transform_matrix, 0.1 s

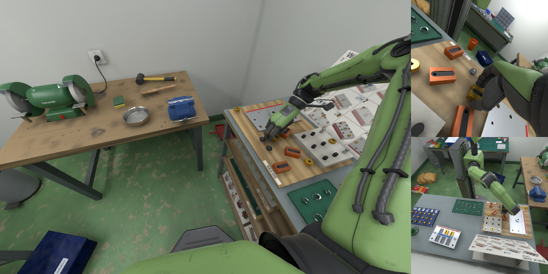R 462 -367 33, 0 -1 -100, -34 94 -1, 40, tips 15 19 124, 24 74 125, 6 74 125, -10 40 66. Base. Camera 126 -12 483, 63 -10 -77, -15 -99 0
matrix: -0.941 -0.338 0.005 0.462 -0.338 0.941 -0.005 -0.367 -0.003 -0.007 -1.000 0.033; gripper: 0.040; thumb: 0.015 0.019 0.124; index: 0.024 0.074 0.125; middle: 0.006 0.074 0.125; ring: -0.010 0.040 0.066
base: 0.000 0.000 0.000

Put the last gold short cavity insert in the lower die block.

matrix: -0.941 -0.337 0.006 0.462 -0.337 0.941 -0.006 -0.366 -0.004 -0.008 -1.000 0.033; gripper: 0.039; thumb: 0.015 0.021 0.124; index: 0.024 0.073 0.125; middle: 0.006 0.072 0.125; ring: -0.010 0.041 0.066
